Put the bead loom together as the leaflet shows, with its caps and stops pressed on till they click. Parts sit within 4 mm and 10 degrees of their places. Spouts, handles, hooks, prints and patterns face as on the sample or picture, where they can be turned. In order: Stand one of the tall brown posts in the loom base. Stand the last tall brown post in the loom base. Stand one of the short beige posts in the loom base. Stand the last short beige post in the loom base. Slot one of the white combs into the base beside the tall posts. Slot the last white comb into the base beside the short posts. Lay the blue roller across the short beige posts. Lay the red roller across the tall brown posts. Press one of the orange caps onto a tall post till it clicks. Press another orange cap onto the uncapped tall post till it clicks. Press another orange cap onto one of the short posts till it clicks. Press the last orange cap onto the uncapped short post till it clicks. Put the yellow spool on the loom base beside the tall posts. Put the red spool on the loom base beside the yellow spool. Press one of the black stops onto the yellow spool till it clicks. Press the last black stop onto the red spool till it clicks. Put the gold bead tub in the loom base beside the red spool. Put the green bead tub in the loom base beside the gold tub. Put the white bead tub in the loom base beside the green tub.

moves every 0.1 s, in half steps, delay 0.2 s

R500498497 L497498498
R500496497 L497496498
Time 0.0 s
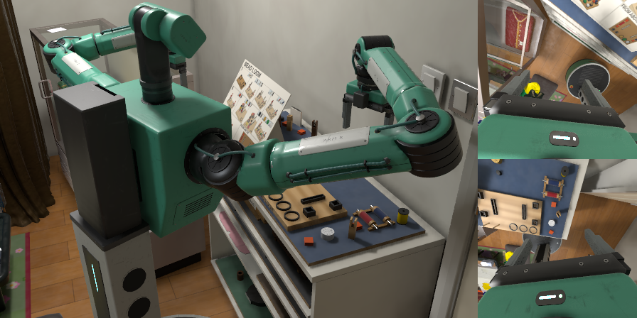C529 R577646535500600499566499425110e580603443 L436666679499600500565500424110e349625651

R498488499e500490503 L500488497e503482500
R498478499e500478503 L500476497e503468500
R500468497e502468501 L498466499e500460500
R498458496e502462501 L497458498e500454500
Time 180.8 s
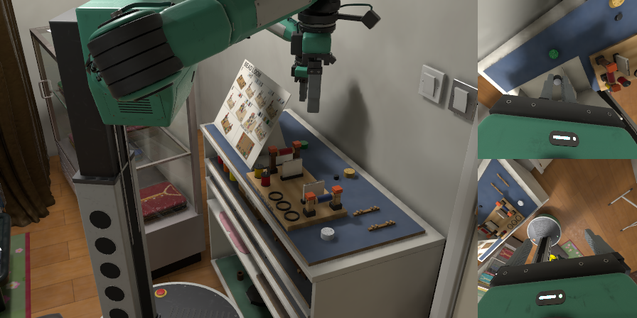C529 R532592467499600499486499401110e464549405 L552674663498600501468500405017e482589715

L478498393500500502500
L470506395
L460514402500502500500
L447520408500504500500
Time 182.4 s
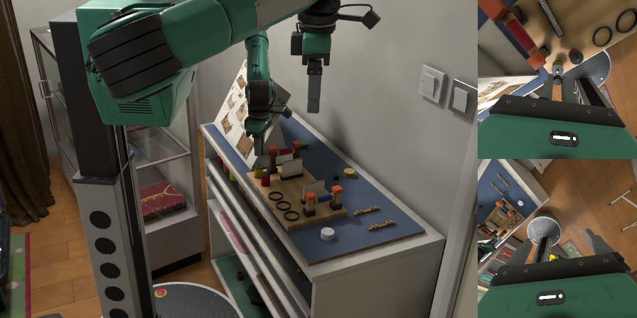C529 R532592467499600499486499401110e464549405 L511699609500600500459500409017e508613697

L498514502
hold
hold
hold
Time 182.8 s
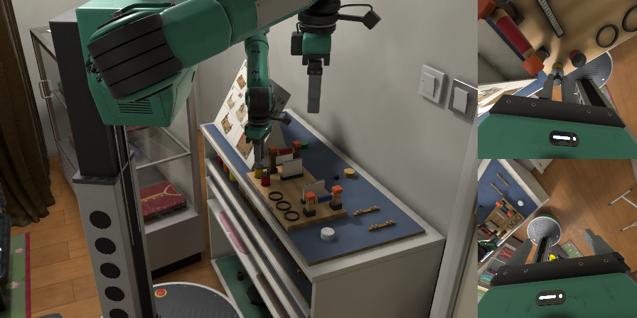C529 R532592467499600499486499401110e464549405 L511704609500600500459500409017e508616696

hold
hold
L500500502
hold
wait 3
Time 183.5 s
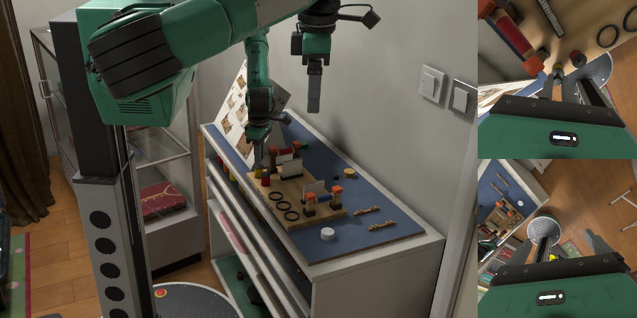C529 R532592467499600499486499401110e464549405 L511704610500600500459500409017e508616696

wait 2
L498500500
L498504500498500498500
L498506498
L498508500
L498508500e507500495
L498508500
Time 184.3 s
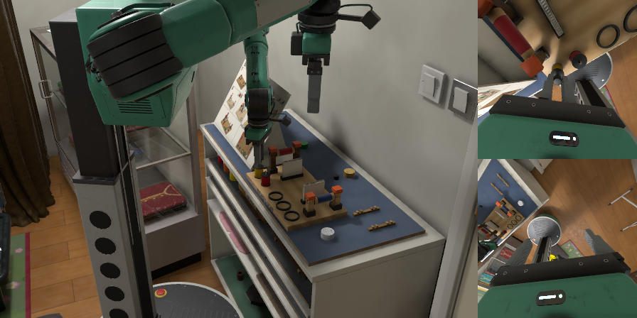C529 R532592467499600499486499401110e464549405 L511706609501600499459500409017e508616696

L498508500
L498510500
L498510500
L498508502
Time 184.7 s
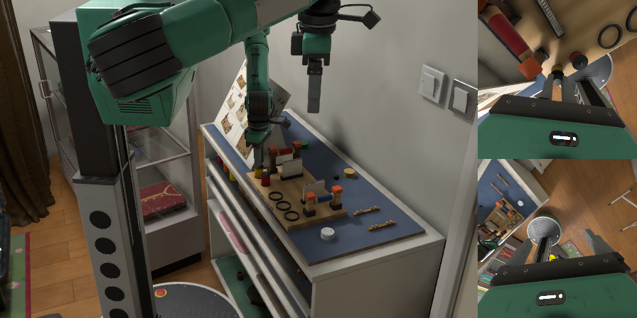C529 R532592467499600499486499401110e464549405 L511707609501600499459500409017e509617696

L498508502
L498512502
L498518502
L498522502
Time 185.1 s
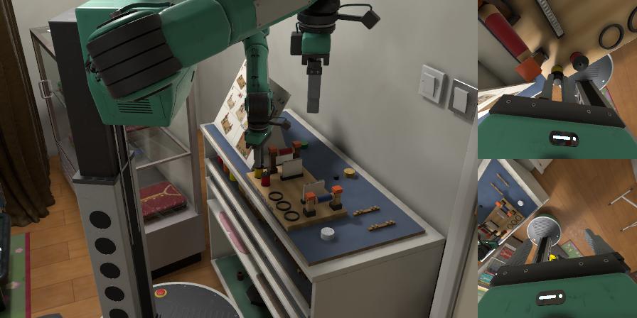C529 R532592467499600499486499401110e464549405 L511709609501600499459500409017e508617695

L500498500
hold
L498494500
hold
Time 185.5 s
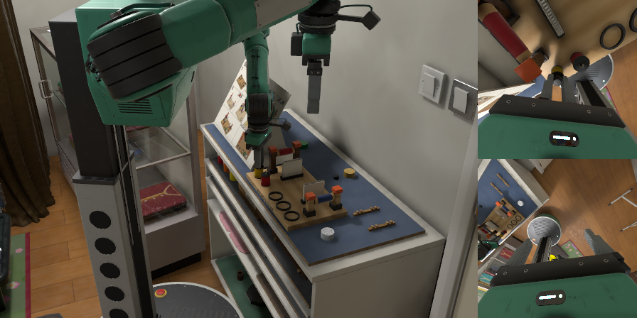C529 R532593467499600499486499401110e464549405 L511709609500600499459500409017e508618695

hold
hold
L498498500
hold
hold
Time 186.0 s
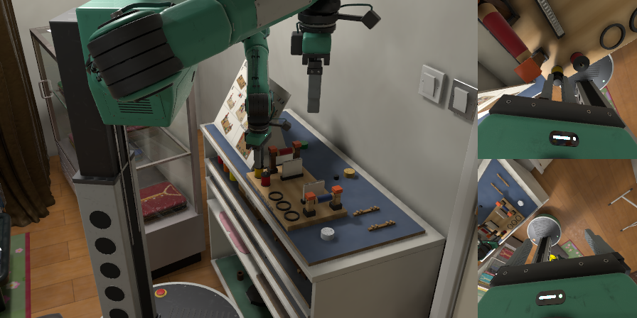C529 R532592467499600499486499401110e464549405 L511709609501600499459500409017e508618695

hold
L498498500500500500511
hold
hold
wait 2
